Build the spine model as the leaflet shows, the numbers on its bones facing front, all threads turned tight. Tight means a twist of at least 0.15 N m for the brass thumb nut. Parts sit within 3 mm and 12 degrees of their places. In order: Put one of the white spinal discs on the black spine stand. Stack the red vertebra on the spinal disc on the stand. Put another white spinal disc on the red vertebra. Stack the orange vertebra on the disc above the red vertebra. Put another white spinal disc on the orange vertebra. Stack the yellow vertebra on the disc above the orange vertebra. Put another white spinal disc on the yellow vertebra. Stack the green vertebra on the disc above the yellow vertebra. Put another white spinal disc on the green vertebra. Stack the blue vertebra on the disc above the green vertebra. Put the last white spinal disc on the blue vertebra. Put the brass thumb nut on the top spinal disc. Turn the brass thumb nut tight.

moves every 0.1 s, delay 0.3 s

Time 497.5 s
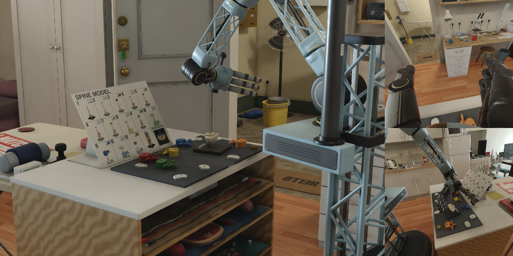C512 R550580835566526571571510430152t500408676i530590678m500590678r470590678e569469760

hold
R500495500
R500488500
R500477500
R500465500
R501459499
R501460499
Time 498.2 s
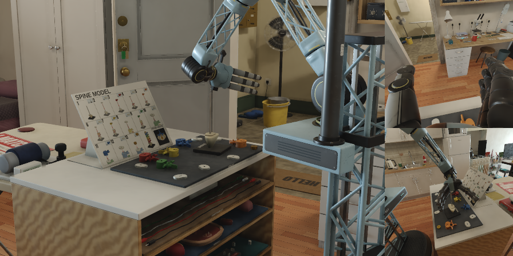C512 R550574835566526571571510430152t500408676i530590678m500590678r470590678e572467757

R500468500
R500477501
R500487501
hold
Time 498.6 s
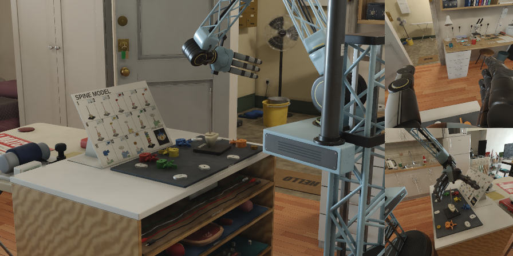C512 R550558835566526571571510430152t500408676i530590678m500590678r470590678e579459749

hold
R500500500
hold
B495500500
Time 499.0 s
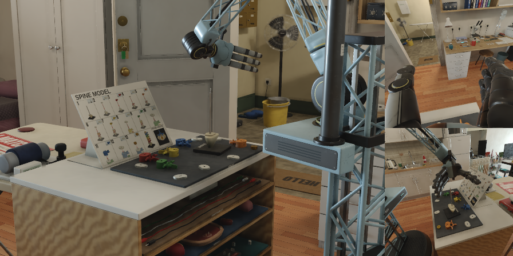C512 R550555835566526571571510430152t500408676i530590678m500590678r470590678e580458747

B483500500
B468500500
B456500500
B448500500
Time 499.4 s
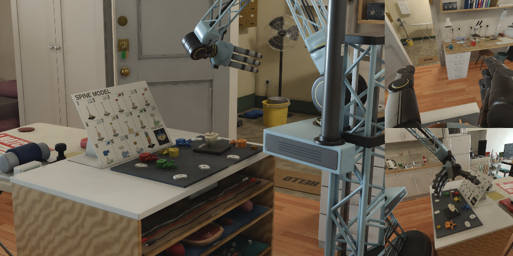C512 R551555833566526571571510430152t500408676i530590678m500590678r470590678e582458745

B446500500
B449500500
B458500500
B471500500
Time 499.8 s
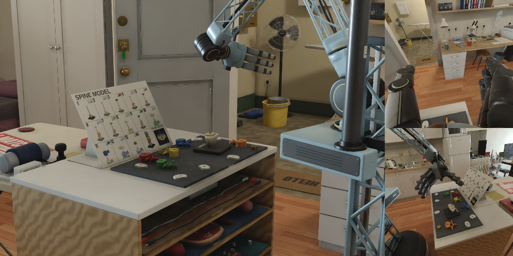C512 R565555816566526571571510430152t500408676i530590678m500590678r470590678e595458728

B486500500
hold
hold
hold
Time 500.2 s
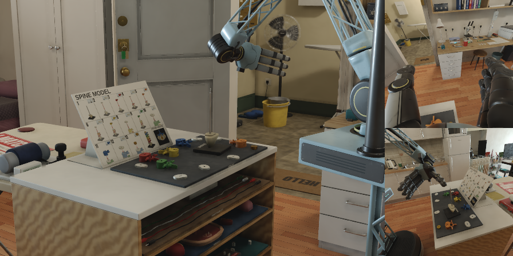C512 R574554806566526571571511430152t500408676i530590678m500590678r470590678e604458718

hold
hold
hold
Ri500505498r500505498
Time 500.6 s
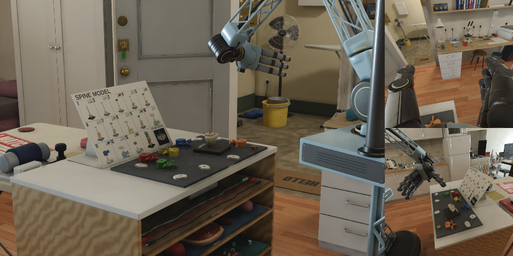C512 R574555806566526571571510430152t500408676i530590678m500590678r470590678e604458718

Ri500516492r500516492
Ri500522488r500522488
Ri500523486r500523486
Ri500516489r500516489
Ri500513490r500513490
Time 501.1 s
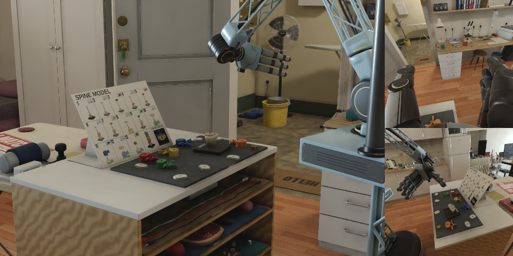C512 R574555806566526571571510430152t500408676i530599674m500590678r470599674e604458718

Ri500509493r500509493
hold
hold
R500500501
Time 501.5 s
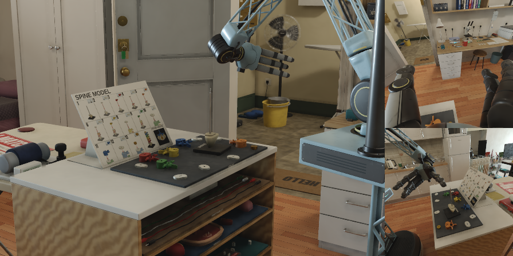C512 R574555806566526571571510430152t500407676i530620660m500590678r470620660e604458718

R498500503500499500500
R495500506500497501500
R492501509500496501500
R489501512500494501500
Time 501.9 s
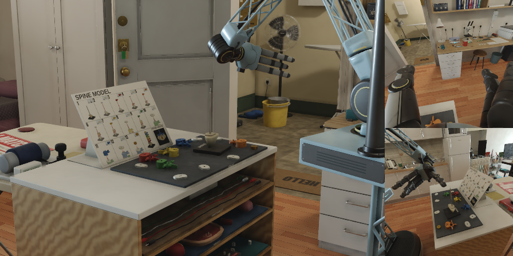C512 R573555807565526572572511431152t500407676i530625657m500590678r470625657e604458718

R485501515500492501500
R483501518500491502500
R479501520500490502500
R476500522500488501500
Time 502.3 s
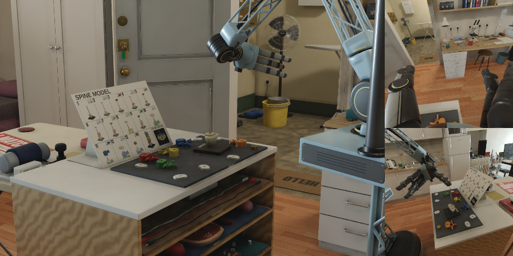C512 R568555812559527576577512437152t500407676i530625657m500590678r470625657e604459719

R472500524500486501500
R469499524500484501500
R465498525500483501500
R462497525500482500500e499501501
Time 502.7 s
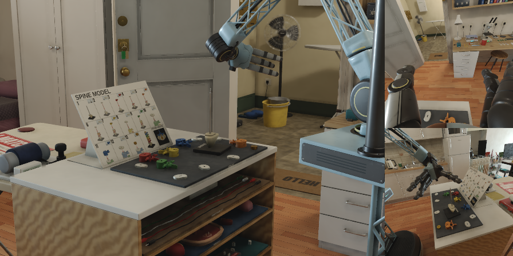C512 R557555822545528585586513450152t500407676i530625657m500590678r470625657e603460721

R460498524499481500500e499501501
R458497522499479499500
R456496520500478498500
R454497517500477496500
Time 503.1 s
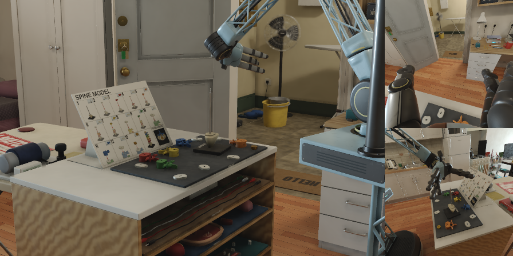C512 R541555833523529593595513473152t500407676i530625657m500590678r470625657e602461723

R453498515500477495500
R454498511500476494500e500502504
R454499508500476493500e500502503
R456501504500475492500e500502505
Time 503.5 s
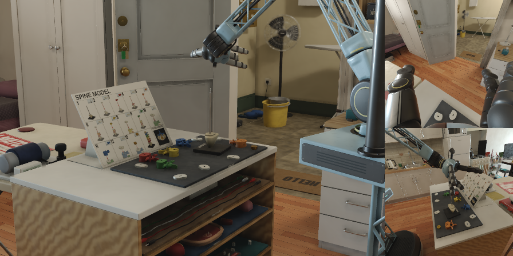C512 R520554841494529596600507504152t500407676i530625657m500590678r470625657e602463726

R459503502500475491500e502503506
R463505498500476489500e502503507
R466508495500476488500e502504507
R470510493500477487500e502503508
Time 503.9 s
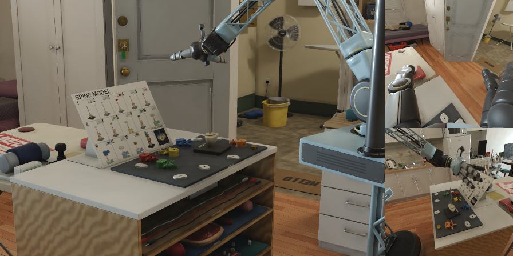C512 R500554843465532588592494538152t500407676i530625657m500590678r470625657e601464728

R476513492500477486500e502504508
R481515492500478485500
R487518493500480484500
R493519496500481483500
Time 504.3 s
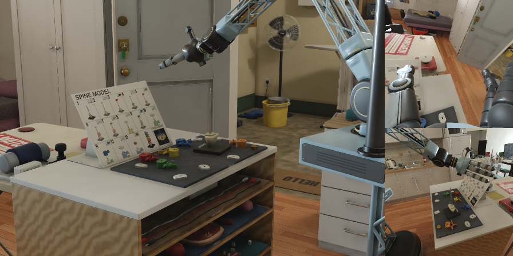C512 R487559841445540573572477566152t500407676i530625657m500590678r470625657e600466731

R500521498500482483500
R506522501500483483500
R510522504500485483500
R514521505501486482500
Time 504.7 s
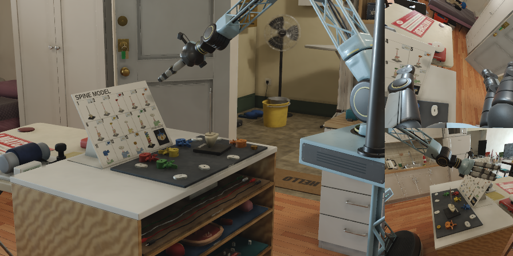C512 R483568838439555557542462582152t500407676i530625657m500590678r470625657e600468734

R516520505501487483500e497506508
R519519506500489484500e499507509
R521518507499490484500e498507507
R521516506500491484500e497506506
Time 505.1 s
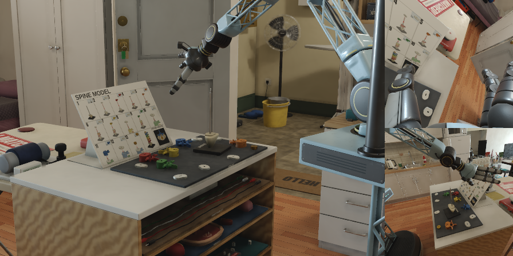C512 R489577840444569545512453588152t500407676i530625657m500590678r470625657e599471738

R522514506500491485500e497505505
R523512508499492486500e497505505
R522511507499494487500e497505505
R520509506500495489500e497504503
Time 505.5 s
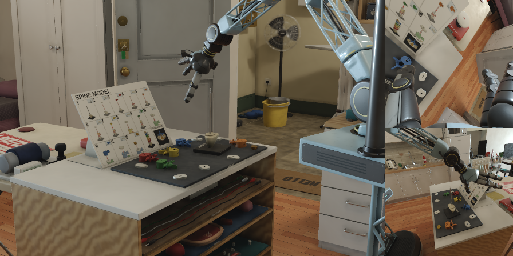C512 R498585842455581537488453588152t500407676i530625657m500590678r470625657e599474741

R519508505500495490500
R517506505499496491500
R514505504499497492500
R512504503500497493500
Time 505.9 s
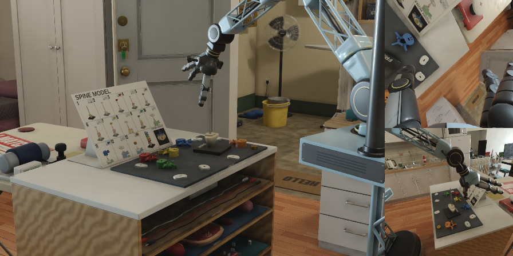C512 R509590845468589533471458586152t500407676i530625657m500590678r470625657e598476743

R509502502500498495500
R507501502500499497500
hold
hold
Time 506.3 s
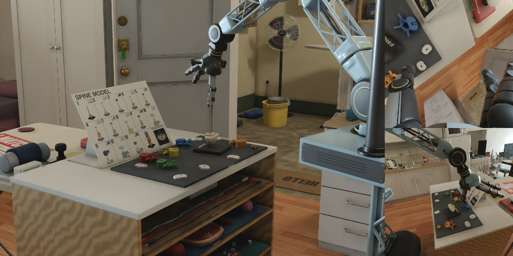C512 R513591846474591531464461585152t500407676i530625657m500590678r470625657e597477744

hold
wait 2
R500503500e502504502
R500509500e502510502
R501515500e500515501
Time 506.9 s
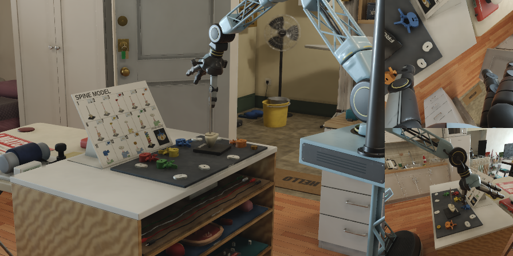C512 R514592847475592531464461585152t500407676i530625657m500590678r470625657e597477744

R501514500e500515500
R500507500
hold
hold
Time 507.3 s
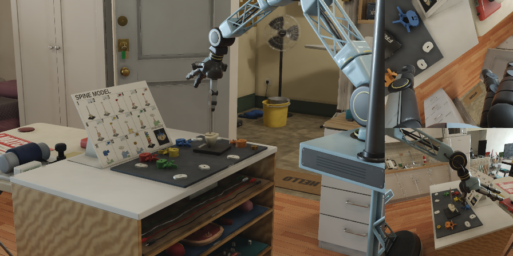C512 R514597847475592531464461585152t500407676i530625657m500590678r470625657e597482744

hold
R500506496498505501500
R499513492496511503500t500502500m500498500
R497523485494519506500t500505500m500495500
